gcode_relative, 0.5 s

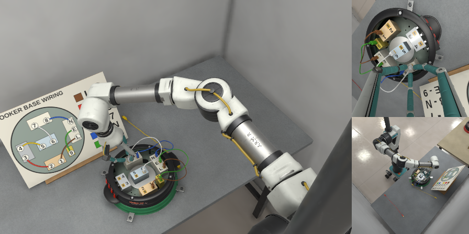R 607 12 108, -1 -27 -96, 88 45 -14, 19, tips 0 -16 200, 13 8 200, -14 8 200. Base. Camera -43 218 1127, 54 -34 -77, -52 -85 1

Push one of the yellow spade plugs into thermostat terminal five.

G91 G1 X4.7 Y-16.7 Z54.1 A2.0 B2.4 C-6.1 S8.8
M100 (thumb) 0.0 7.6 -1.9
M100 (index) -8.5 -5.4 -2.4
M100 (middle) 9.1 -5.3 -2.5
